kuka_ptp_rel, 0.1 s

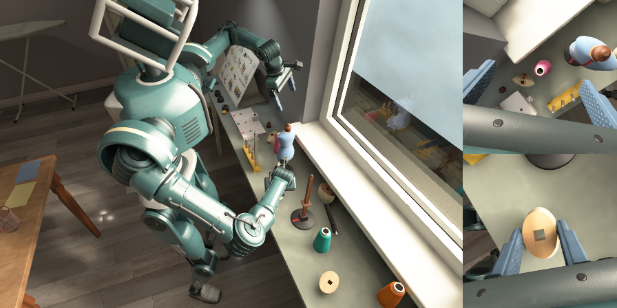R joints 59 14 -98 85 -108 49 -29, 375 81 60, -6 45 -89, 99 17 1, 42. L joints 86 82 -79 135 -104 88 29, 374 322 335, 33 8 -94, -37 -91 -21, 108. Torso joints 486. Base. Camera 391 -597 941, -20 68 -71, 98 20 -8

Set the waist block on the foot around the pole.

R: PTP_REL {A1 2.26, A2 1.15, A3 1.15, A4 2.57, A5 1.80, A6 2.42, A7 0.10}
R: GRIP(32.2)
L: PTP_REL {A1 -0.01, A2 0.05, A3 0.00, A4 0.00, A5 0.01, A6 -0.03, A7 -0.04}
